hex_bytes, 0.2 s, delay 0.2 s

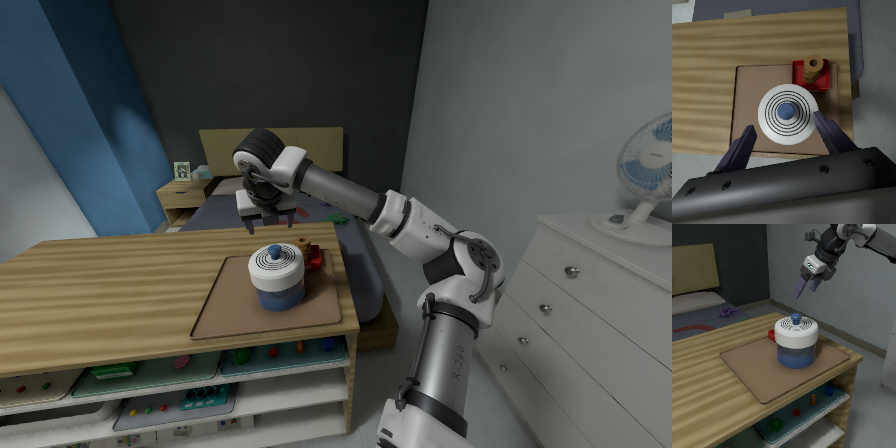R -159 277 470, -18 86 48, 94 0 35, 80. Camera 555, 0 50 86, 100 0 0

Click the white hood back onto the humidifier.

done
